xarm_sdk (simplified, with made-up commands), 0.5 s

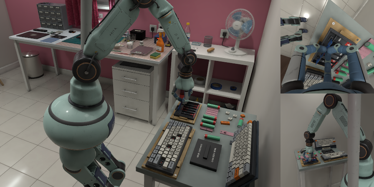R 428 97 45, 2 5 -100, 92 -39 0, 1, tips 0 -10 133, 7 4 131, -5 5 132. Base. Camera 224 -928 675, -1 87 -50, 100 2 0
arm.set_servo_cartesian([428.0, 96.8, 45.1, 180.0, -3.0, 67.1])
arm.set_gripper_position(9)
arm.move_thumb(0.0, -10.5, 132.8)
arm.move_index(6.8, 4.3, 131.3)
arm.move_middle(-5.4, 5.4, 132.1)
base.move(0.0, 0.0, 0.0)

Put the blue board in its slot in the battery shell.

arm.set_servo_cartesian([431.4, 97.6, 36.5, 181.1, -1.6, 66.7])
arm.set_gripper_position(0)
arm.move_thumb(0.0, -4.9, 129.2)
arm.move_index(2.8, 1.3, 128.3)
arm.move_middle(-0.8, 0.0, 127.6)
